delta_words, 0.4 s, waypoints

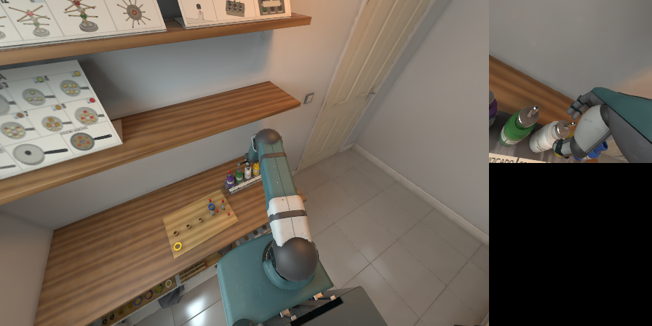R 23 885 735, 0 100 0, -13 0 99, 53, tips 15 13 124, 21 81 125, 4 81 125. Base. Camera 1059, 0 76 65, 100 0 0

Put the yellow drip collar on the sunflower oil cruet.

R left 18 up 75 near 23 ccw 2 open 4t500497500i500502500m500502500 B500500500
